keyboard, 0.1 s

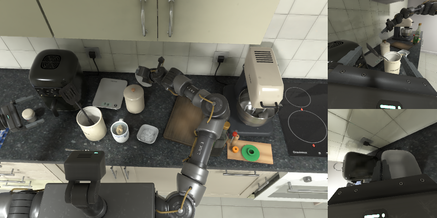R -115 969 864, -59 53 61, 75 64 18, 4. L -550 925 601, 85 7 52, 47 30 -83, 110. Base. Camera 1223, 1 84 55, 100 -2 0

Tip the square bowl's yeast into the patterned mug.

R> d1 f8 w7 i3 q2 l2 x3
